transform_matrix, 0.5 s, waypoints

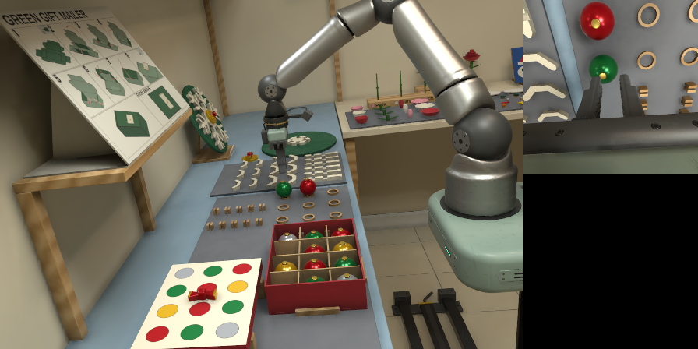R 491 -238 110, 0 1 -100, 1 100 1, 21. Base. Camera 384 972 551, 13 -93 -35, -99 -8 -14
matrix: -1.000 0.013 0.001 0.491 0.013 1.000 0.006 -0.238 -0.001 0.006 -1.000 0.110; gripper: 0.021
base: 0.000 0.000 0.000

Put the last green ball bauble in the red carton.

matrix: -1.000 0.012 0.005 0.495 0.012 1.000 0.002 -0.250 -0.005 0.002 -1.000 0.091
